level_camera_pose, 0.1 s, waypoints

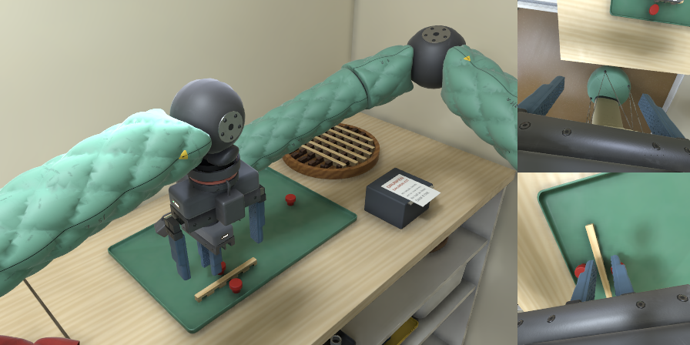R -123 706 761, 0 100 0, -68 0 74, 23. L -70 472 536, 0 100 0, 81 0 59, 110. Camera 769, -2 54 84, 100 4 0
R469677440500600500432500574023 L482618384500600500581500559110

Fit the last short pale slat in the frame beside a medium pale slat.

R471682438500600500433500574023 L483618384500600500581500559110
